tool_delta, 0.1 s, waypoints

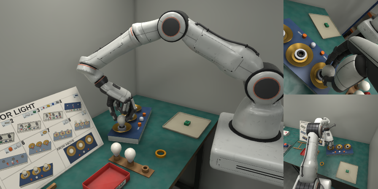R -105 490 922, -1 100 -1, 100 1 -1, 34, tips 21 38 176, 34 92 178, 8 94 178, -14 60 80, -31 59 72. Base. Camera 594, 0 37 93, 100 1 0

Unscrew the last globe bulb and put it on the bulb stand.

R501499502498501429485t500517496i499494498m500490497r500501500l501499500 B500500500
